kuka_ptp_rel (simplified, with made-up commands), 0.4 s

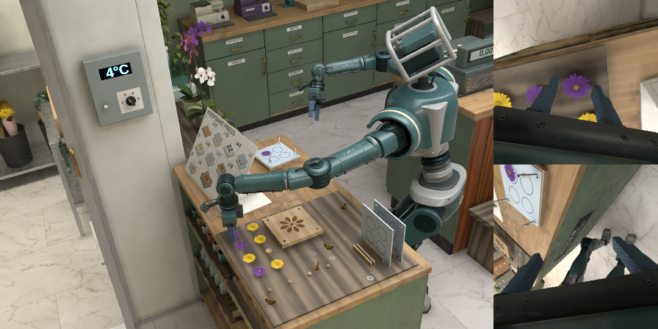R joints 92 34 -95 74 -54 74 -159, 526 -93 970, -16 55 -82, 19 -80 -57, 110. L joints 74 65 -69 33 -99 88 1, 437 677 893, 0 -1 -100, 54 -84 0, 52. Torso joints 375. Base. Camera -448 1700 2034, 52 -67 -54, -82 -57 -9

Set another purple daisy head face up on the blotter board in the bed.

L: PTP_REL {A1 -0.01, A2 -0.06, A3 -0.01, A4 -0.17, A5 0.03, A6 0.00, A7 -0.08}
L: GRIP(49.1)
